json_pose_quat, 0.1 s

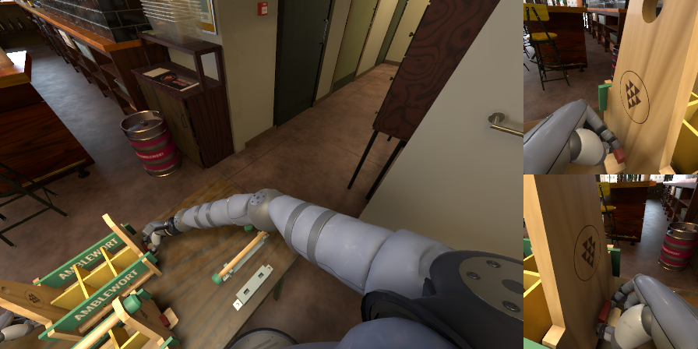R 545 234 47, -27 56 -79, 90 44 1, 14, tips 19 28 124, 16 69 124, 6 45 62, -10 43 56, -22 42 51. L 431 476 64, 25 -56 -79, -92 -40 0, 0, tips 7 -47 122, 18 -43 123, 6 -44 74, -10 -40 66, -21 -39 59. Base. Camera 121 -33 722, 65 -25 -71, -37 -93 0
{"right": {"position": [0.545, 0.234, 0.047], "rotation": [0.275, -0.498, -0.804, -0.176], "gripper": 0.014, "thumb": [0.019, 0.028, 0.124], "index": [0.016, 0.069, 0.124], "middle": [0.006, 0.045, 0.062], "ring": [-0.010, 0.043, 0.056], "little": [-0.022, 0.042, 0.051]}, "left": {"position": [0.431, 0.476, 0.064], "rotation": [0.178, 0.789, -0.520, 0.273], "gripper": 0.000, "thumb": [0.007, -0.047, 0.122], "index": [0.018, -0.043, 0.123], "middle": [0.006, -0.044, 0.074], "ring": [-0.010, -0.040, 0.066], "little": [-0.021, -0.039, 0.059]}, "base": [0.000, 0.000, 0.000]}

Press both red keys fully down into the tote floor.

{"right": {"position": [0.543, 0.236, 0.039], "rotation": [0.274, -0.499, -0.804, -0.171], "gripper": 0.000, "thumb": [0.019, 0.049, 0.117], "index": [0.019, 0.048, 0.118], "middle": [0.006, 0.045, 0.063], "little": [-0.021, 0.041, 0.051]}, "left": {"position": [0.433, 0.478, 0.062], "rotation": [0.180, 0.790, -0.520, 0.272], "thumb": [0.015, -0.042, 0.124], "index": [0.017, -0.050, 0.126], "ring": [-0.010, -0.040, 0.065]}}
